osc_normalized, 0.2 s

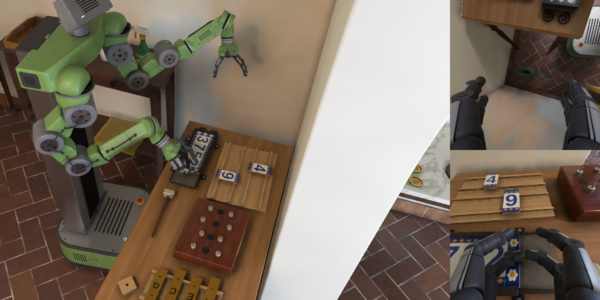R 473 -97 866, 74 -8 -67, -12 -99 -1, 36, tips 18 -26 147, 18 26 147, -18 5 136, -18 -5 136. L 546 427 997, 19 -17 -97, -98 -9 -18, 126, tips 18 74 147, 18 -74 147, -18 -74 147, -18 74 147. Base. Camera 706 -1290 2209, -6 70 -71, 98 16 8

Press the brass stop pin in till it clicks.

[0.007, 0.001, 0.033, 0.000, 0.000, 0.000, 0.44, 0.000, 0.000, 0.000, 0.000, 0.000, 0.000, 0.000, 0.000, 0.000, 0.000, 0.000, 0.000, 0.005, 0.001, -0.003, 0.000, 0.000, 0.000, -1.00, 0.000, 0.000, 0.000, 0.000, 0.000, 0.000, 0.000, 0.000, 0.000, 0.000, 0.000, 0.000, 0.000, 0.000, 0.000]
